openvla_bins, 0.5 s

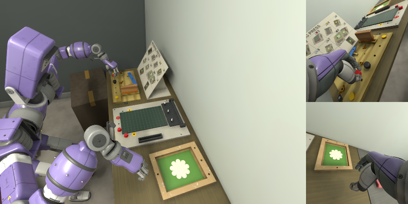R -71 260 633, 0 71 71, 95 21 -21, 47, tips 15 16 124, 21 78 125, 4 78 126, -12 79 122. L -314 -214 1280, 0 70 71, -95 -22 22, 11, tips 15 -35 124, 24 -60 125, 6 -61 125, -10 -41 57. Base. Camera 822, 0 -71 -71

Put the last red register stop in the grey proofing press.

128 128 128 128 128 128 125 128 128 128 128 128 128 128 128 128 128 128 128 131 180 64 129 174 174 0 128 128 128 128 128 128 128 128 128 127 127 127 128 128 128
